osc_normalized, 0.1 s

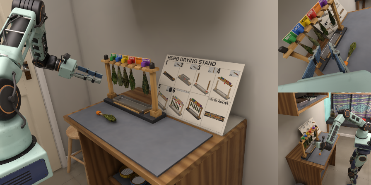R 529 332 202, 72 -52 -45, -67 -68 -29, 34. Base. Camera -26 -653 529, 60 72 -36, 74 -67 -10

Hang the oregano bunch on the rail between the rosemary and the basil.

[-0.042, 0.015, -0.088, 0.116, 0.113, -0.130, 0.51, 0.000, 0.000, 0.000]
